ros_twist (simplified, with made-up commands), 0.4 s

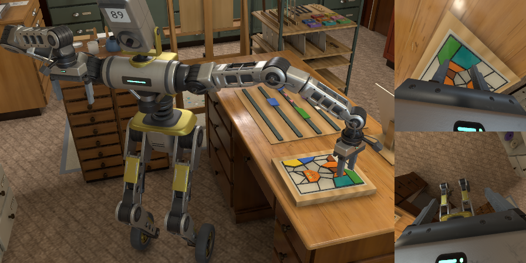R 318 -126 352, 0 0 -100, 0 -100 0, 110. L 129 768 72, -1 0 -100, 80 -60 -1, 50. Base. Camera 1281 631 931, -80 -28 -54, -30 95 -5

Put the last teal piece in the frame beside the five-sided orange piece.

right_twist: {linear: {x: 0.000, y: 0.000, z: 0.000}, angular: {x: 0.00, y: 0.00, z: 0.00}}
right_gripper: {position: 0.110}
left_twist: {linear: {x: -0.019, y: 0.003, z: -0.001}, angular: {x: -0.02, y: 0.01, z: -1.59}}
left_gripper: {position: 0.050}
cmd_vel: {linear: {x: 0.000, y: 0.000}, angular: {z: 0.000}}
